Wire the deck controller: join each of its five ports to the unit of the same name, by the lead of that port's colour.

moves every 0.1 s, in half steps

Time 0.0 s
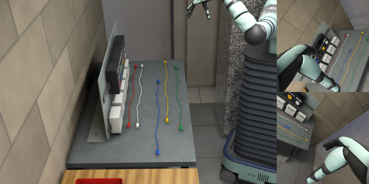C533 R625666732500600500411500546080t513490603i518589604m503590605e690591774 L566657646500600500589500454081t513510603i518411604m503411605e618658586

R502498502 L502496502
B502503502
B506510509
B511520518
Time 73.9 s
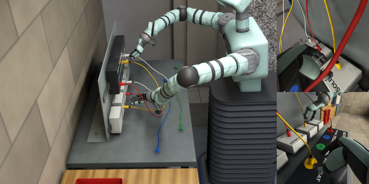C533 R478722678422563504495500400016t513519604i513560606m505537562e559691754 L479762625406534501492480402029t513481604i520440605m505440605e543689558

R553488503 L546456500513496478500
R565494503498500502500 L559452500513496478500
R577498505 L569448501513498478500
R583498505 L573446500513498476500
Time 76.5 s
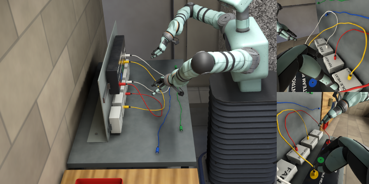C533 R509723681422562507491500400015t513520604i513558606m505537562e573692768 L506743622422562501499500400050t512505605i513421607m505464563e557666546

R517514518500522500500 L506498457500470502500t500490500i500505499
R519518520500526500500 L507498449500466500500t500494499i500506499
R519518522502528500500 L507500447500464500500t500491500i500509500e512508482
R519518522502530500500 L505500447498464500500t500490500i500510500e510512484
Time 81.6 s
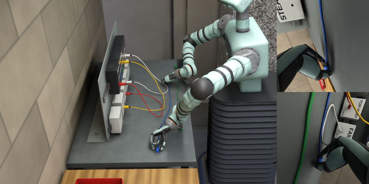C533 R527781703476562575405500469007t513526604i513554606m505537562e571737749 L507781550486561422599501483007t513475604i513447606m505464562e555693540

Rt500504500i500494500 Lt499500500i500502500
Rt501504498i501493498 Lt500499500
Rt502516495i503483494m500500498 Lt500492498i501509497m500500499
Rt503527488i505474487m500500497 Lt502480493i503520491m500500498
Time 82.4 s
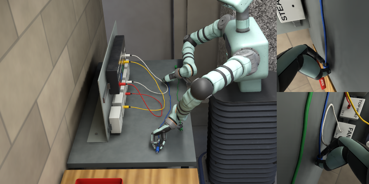C533 R527779703476562575405500469002t513529604i513550605m505537558e572737750 L507780551486561422599500483002t513472604i513451604m505464559e555692539

R519456518500498500500t503528487i505473486m500500497e507484523 L522454527500502500500m500500497
R525446521500494500500t503527488i505474487e510478529 L533444532500508500500
R532448514502486500500e508472531 L548448528500518500500
R535456503502478502500t503525489i504475488m500500498 L563454518500526500500i505525487m500500498e551482457
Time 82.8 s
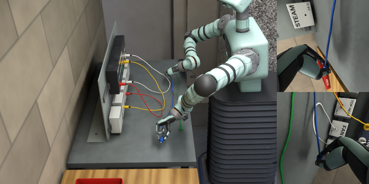C533 R532769707471562573407500463001t512529604i514550605m505537556e574733756 L514769557481562424597500476002t513472603i513451605m505464556e559686536

R527466492500474502500t503524490i504476489m500500498 L568460507500532500500e567482446
R518478485500472500500t503523490i504477489m500500498 L567466501500536500500e577484447
R502486473502470500500t503522491i504477490m500501498 L549480501500536500500m500499498e576492453
R489484461500470500500i504478490 L525492503500536500500e567494462
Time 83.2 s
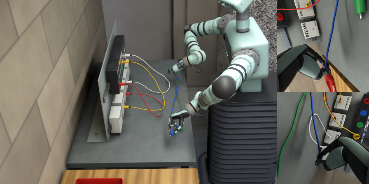C533 R535764703456561566417499444002t512529604i513550605m505537554e572724760 L526763559462562431588501452002t513472603i514451605m505463554e576683524

R480474446500470498500t503521492 L503492510500538500500e553492476
R477458433500470498500i504479491 L493484519500538500500
R478446426500470500500t503520492i504480491 L484478530500538500500
R483438424500468500500t502520492e455454464 L481474539500536500500
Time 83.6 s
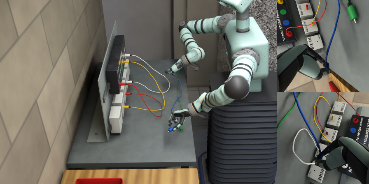C533 R530756688442561554432500427002t512529604i513550605m505538553e563716754 L524760563444562445571500429003t513472603i514451605m505463553e585680521

R488436425500468500500t502519493i504480492e457448466 L484470545500536500500
R488436427498470500500t502520492i504480491e463450467 L484468547500536500500
R479444424498470500500t502521492i504479491e469456464 L480472545500536500500
R467452420498472500500e470456460 L475478542500536500500
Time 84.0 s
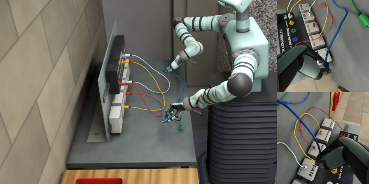C533 R525743671431561539451500413002t512529604i513550605m505538553e554706746 L520754573431562462549500413003t512472603i514451605m505463553e587677521

R460458419500472500500e472456459 L469484539500534500500
R455458421500470500500 L463488537502534500500
R451460426498472500500 L459494536502534500500
R450464432498474500500 L456498534500530500500
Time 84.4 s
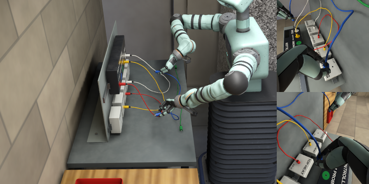C533 R515735653425561524470501405002t512529604i513550605m505538553e549697737 L511752582424562481525500403003t512472603i514451605m505463553e583677522

R450470442498478500500t502520493i503480492 L454504531500526500500
R447476453498480500500 L453510527500524500500
R445482465498482500500 L450520521500520502500
R440486476498486500500t505517493i498483492 L446528520500516502500
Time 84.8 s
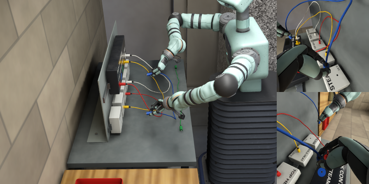C533 R503730641422562512485500401000t508531604i520548606m505538553e546693731 L500756588422562495507500400003t512472603i514451605m505463553e575682525

R440492486500490500500t508513495i496486493 L444534516500512500500
R439496494500492500500t510510497i495488495 L443536514500510500500
R441498496498492502500t511510497i497488495 L443538512500508502500t505475488
R445496496498494502500t510517494i501483493 L447536509500508502500
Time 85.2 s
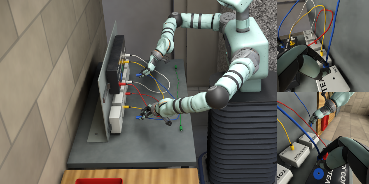C533 R489729638421562506492500400003t512528605i513550606m505538553e545691728 L486764591422562502498500400003t513472603i514451605m505463553e568698528

R455496498500494500500t505520493i503482493 L458530506
R469496498t501520492e496488484 L473520506502504502500e494564517
R486496502t499520492i503481492e497492490 L487506506e497542510
Re499498496 L498500502e499516504
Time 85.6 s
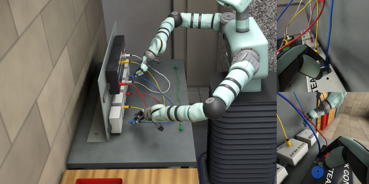C533 R481729637421562504495500400002t516529605i514550606m505538553e545689725 L479770592422562505494501400003t514471603i514451605m505463553e567711531

L502496502e498502502
Le495504505
Rt508515494i493481491
Rt506513495i491486494
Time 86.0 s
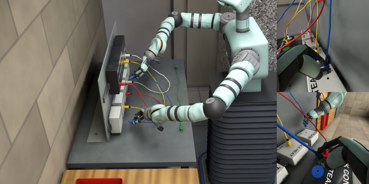C533 R482729637421562504495500400000t507535602i523547605m505538553e545689725 L479770592421562505494501400002t514471603i514451605m505463553e567712531

Rt506506498i492490496
R504498501t507505499i498492497
R505498503t505506499i501492497
Rt503506499i501493498m500500501
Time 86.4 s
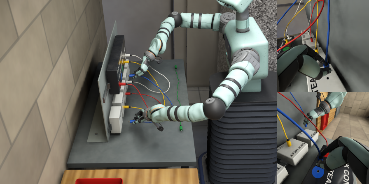C533 R482729637421562504495500400003t510528604i513550606m505538553e545689725 L479770592421562505494501400003t514471603i514451605m505463553e567711531

Rt500508498
Rt500510497i501492497
Ri501491497
R496498501 L496496503
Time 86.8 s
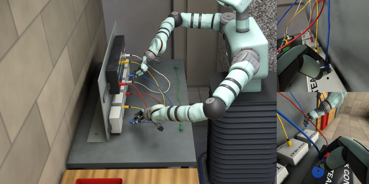C533 R482729637421562504495500400003t508529604i513550606m505538553e545689725 L479770592421562505494501400003t514471603i514451605m505463553e567711531

R486498502500502500500 L486496504
R478496503500504498500t502510497i502490497 L478496505498502498500
R476496501m500500499 L475496506
R478496501500502498500 L476496503500502500500
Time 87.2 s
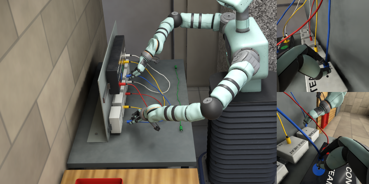C533 R477729637422562506493500400002t507529604i514550606m505538553e544689722 L474770592422562505494500400002t514471603i514451605m505463553e564713533

R482496502t502510497 L482496502
R486496504 L488496502
R490498503 L490494503
R494498503 L492496503
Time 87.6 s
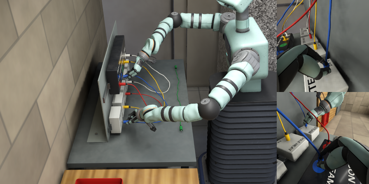C533 R473729637423563506492501400002t507529604i514550606m505538553e544688720 L471770592422562506493501400002t514471603i514451605m505463553e563715536

R494496503t503510497 L492496503
R490498503t502512496i501488496 L490496503t502475488
R486500504t502514495i501487495 L490498501
R485500506t501516494i501485494 L490500501
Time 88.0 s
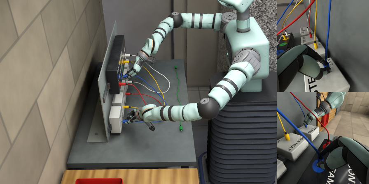C533 R472729637423563506493501400001t506529604i515549605m505538553e544688719 L469770593422562506493501400002t515471603i514450605m505463553e561716537

Rt503519493i502484493
Rt505520493i502482492
Rt506513496i501488495
Rt511510497
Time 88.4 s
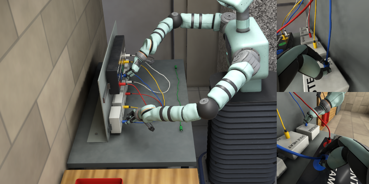C533 R471729638423563506492501400000t504539600i517540602m505538552e544688719 L469770593422562506493501400002t515471603i514450605m505463553e561716537

Rt508499502i497501501
L494496501
Rt505501500i500499500
Rt503503499
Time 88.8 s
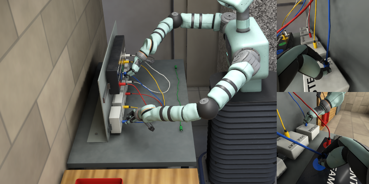C533 R471729638423563506492501400000t508536602i514542603m505538552e544688719 L469770593422562506493501400002t515471603i514450605m505463553e561716537

Rt502501500i500499500
Rt503500501i500501501m500500502 Lt500476489
Rm500499502
Rt504500501i500501500m500499503 L494494499
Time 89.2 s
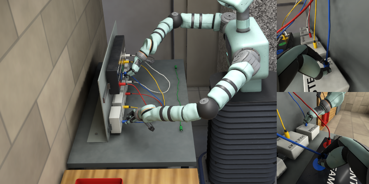C533 R471729638423563506492501400000t508535603i514543604m505538554e544688719 L469770593422562506493501400002t515471603i514450605m505463553e561716537

Ri500499500 L492494497
Rm500500502 L488494498
Ri500499500 L484494500
Rt502501500m500500502 L484496500
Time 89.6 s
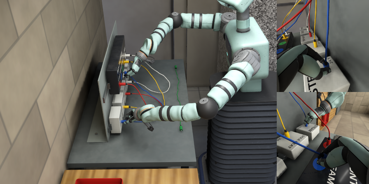C533 R471729638423563506492501400000t510534604i514544605m505537556e544688719 L468770593422563506492501400002t514471603i514450605m505463553e561716538

Rt502500500i499500500 L484494500
Ri500501500m500500502 L484494500t502476489
Rm500500502
Rt502500500m500500502
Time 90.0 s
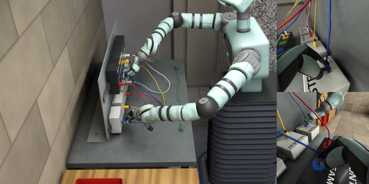C533 R471729638422563506492501400000t511533604i514545605m505537558e544688719 L467770593422563506492501400002t516471603i514450605m505463553e560717539

Rm500500502
Rt501499500i499502500
R502498502 Lt500480492i503521490
R512496500m500500501 L490496499t500492497i501508497
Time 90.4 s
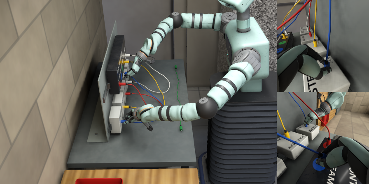C533 R471729638422563506492501400000t512532604i514546605m505537560e544688719 L467770593422563506492501400002t516471603i514450605m505463553e560716539

R526494500t500501500i500499500 L494496501t500501500i500499500
R540492500t501504499i501496499m500500499 L498496502500500500500
R555492501t501505499i501495499m500500497 L503496504t499502500i499499500
R561494502498506498500t501505499i501495499 Lt500502500i500499500
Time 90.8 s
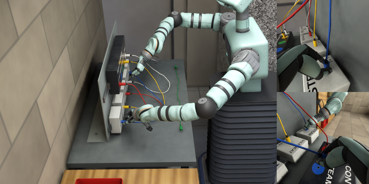C533 R479728637423563506492501400000t513534604i514545605m505537559e544688723 L467770593423563506492501400006t517473603i514448605m505463553e560716538

R565498505498512498500t500503499i500497499m500500497 Lt500503500i500498500
R568504509497520496500 Lt500502500
R572512510495526495500t500501500i500499500m500500499 L504496501
R576516512493530495500m500500501e500516498 Lt498502501i499499500m500501504
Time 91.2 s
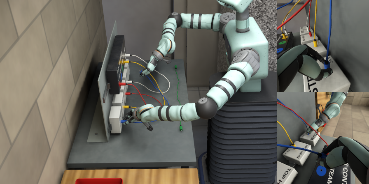C533 R494730639426565515478498402000t513534604i514545605m505537557e545691726 L467770593422563506492501400009t516475603i514446605m505463553e560716538

R579520517493534493500 Lt497502501i499498500m500500505e499508504
R576524524495538493500t500501500i500499500m500500502 Lm500500505
R569526529495538493500m500500502 Lm500500504
R560526538493538493500t500501500i500499500 Lm500499503
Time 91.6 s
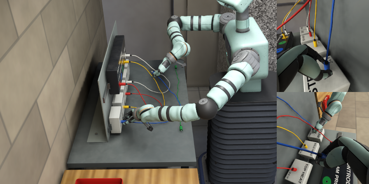C533 R510735644435570530453495412000t512532604i514546606m505537558e545696725 L467770593422563506492501400011t514477604i513444605m505463558e561717538

R555528547493538493500t500501500m500500502 Lt499500500m500500502
R548532554495538493500 Lm500500502
R540532559495538493500i500499499
R537534566495538493500e506520517
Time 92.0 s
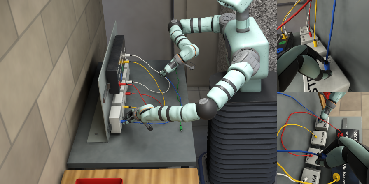C533 R520742655448574542430493428000t512532605i514546606m505537560e545702726 L467770593422563506492501400012t513478604i513444605m505463561e561717538

R534536570495538491500m500500501e509516523 Lm500500501
R530536573495538491500e512518527 Lm500500501
R529536575495540493500e512514531
R529538575495538493500
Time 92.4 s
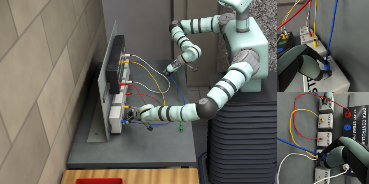C533 R527750671466579550413494451000t512532605i514546605m505537561e548706733 L467770593422563506492501400012t513478604i513444605m506463562e561717538

R527540575495538491500
R526542571495536493500
R523544565495534493500
R518548558495530493500
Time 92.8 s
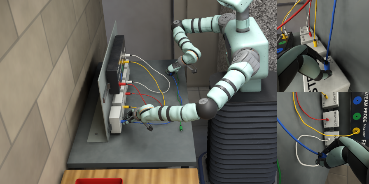C533 R533760686484583553403497476000t512532605i514546605m505537561e552708741 L467770593422563506492501400012t513478604i513444605m506463562e561717538

R515552552497526494500
R512554543497520496500
R506552531498516498500
R505544522498510498500
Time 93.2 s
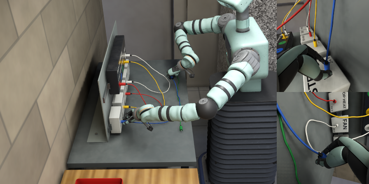C533 R536772696495585553400500492000t512532605i514546605m505537561e556714746 L467770593422563506492501400012t513478604i513444605m506463562e561717538

R504536514498506498500
R503528508500504500500
R502524502
R502514500
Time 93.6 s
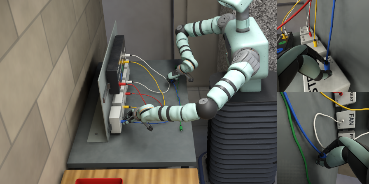C533 R536780697498585553400500496000t512533605i514546605m505537561e558719747 L467770593422563506492501400012t513478604i513444605m506463562e561717538

hold
hold
hold
Rt501499500i500501501
Rt500495500i499505501m500500501
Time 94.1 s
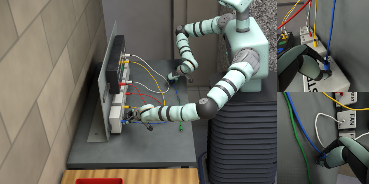C533 R536780697497585553400500495000t512532605i514545605m505537561e558719747 L467770593422563506492501400012t513478604i513444605m506463562e561717538

Rt500489500i499511501
Rt500488500i499514500
Rt501489500i499515500
Rt501491500i500513500
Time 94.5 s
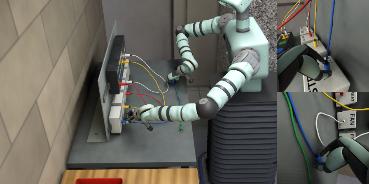C533 R536780697497585553400500495013t512521604i513557605m505537562e558719747 L467770593422563506492501400012t513478604i513444605m506463562e561717538

Ri500510500
Rt502495499
hold
Rt501507499i500497500
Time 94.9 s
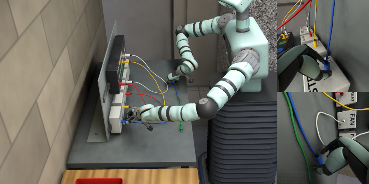C533 R536780697498585553400500495021t512516604i513563605m505537562e558719747 L467770593422563506492501400012t513478604i513444605m506463562e561717538

Rt502519497i502485498m500500498
Rt503529492i503475493m500500497
Rt503528490i504474491
Rt502517494i503483494m500500497
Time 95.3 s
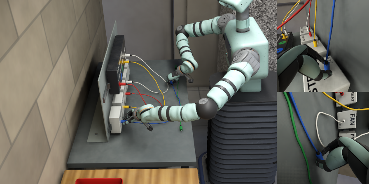C533 R536780697497585553400500495001t514532602i514553604m505537559e558719747 L467770593422563506492501400012t513478604i513444605m506463562e561717538

R504492501t500509498i501491498
R504478499t500501500i499498500m500500497
R502466500504498499500t499494502i497505501
R502460500512496500500t500496502i499503501m500500498
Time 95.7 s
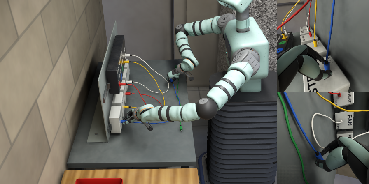C533 R536776698497584555400500494005t513529603i513556605m505537556e558717747 L467770593422563506492501400012t513478604i513444605m506463562e561717538

R502460498521494503500m500500501e472468470
R504464497529492502500t500494501m500500505e457448449
R504468497531492502500t500492500i500502500m500499505e455436436
R502472498529492502500m500499504e460430429
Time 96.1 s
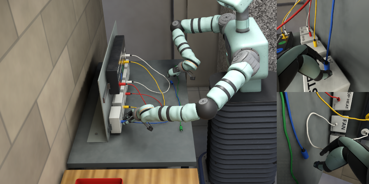C533 R536768698492571570401500488012t513522605i513558605m505536560e550707737 L467770593422563506492501400012t513478604i513444605m506463562e561717538

R502476498525494503500m500500502e469438434
R502482500518496501500m500500502e481458450
R502488502510498501500m500501501e492476473
hold
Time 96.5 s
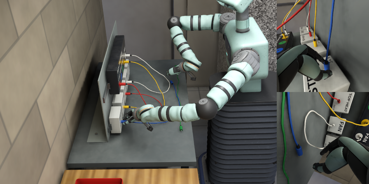C533 R535765698488562578401500485016t513519604i513559605m505536562e545696726 L467770593422563506492501400012t513478604i513444605m506463562e561717538

hold
hold
hold
R504512497500498500500t500502500i500499500e499512494
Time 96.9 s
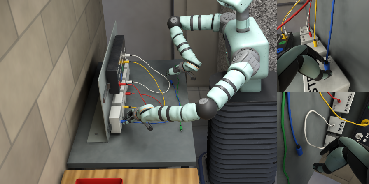C533 R536766698489562578401500485016t513519604i513559605m506537562e545695726 L467770593422563506492501400012t513478604i513444605m506463562e561717538

R505528495500494500500t500507499i500493499m500500499e498518486
R507540495500490500500t500503500i500497500m499500500e498526484
R507546495500490500500t501510498i501490498m500500499e498532486
R506540497500492500500t500498500i500502500m500500501
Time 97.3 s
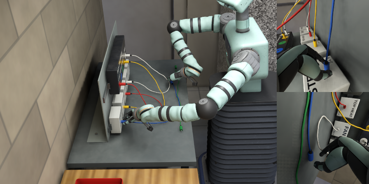C533 R536775696484561577402501479006t513526604i513553604m505537561e544700721 L467770593422563506492501400012t513478604i513444605m506463562e561717538

R504530499
R504524501t499495501i499505501
R502518502
R502510500
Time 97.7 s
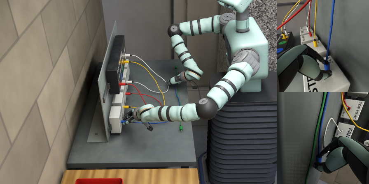C533 R536780696483561577402501478013t513522604i513557605m505537562e545706721 L467770593422563506492501400012t513478604i513444605m506463562e561717538

hold
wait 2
Rt500506500i500495500
R502496502
Ri500495500
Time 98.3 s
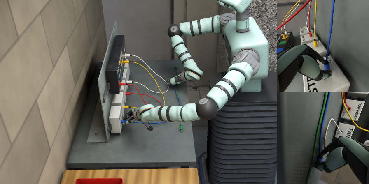C533 R536781696483561577403501478008t513525604i513554605m505537562e545706721 L467770593422563506492501400012t513478604i513444605m506463562e561717538

R502496502t500504500i500495500
Rt500504500i501495500
Rt501505499i501495499
Rt502517494i503483493m500500498
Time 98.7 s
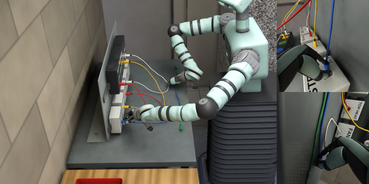C533 R536780696483562577403501478004t513527605i513551606m505537562e545706721 L467770593422563506492501400012t513478604i513444605m506463562e561717538

Rt503527488i505473487m500500497
Rt503529487i505472486
Rt503529486m500500497
Ri505472485m500500497
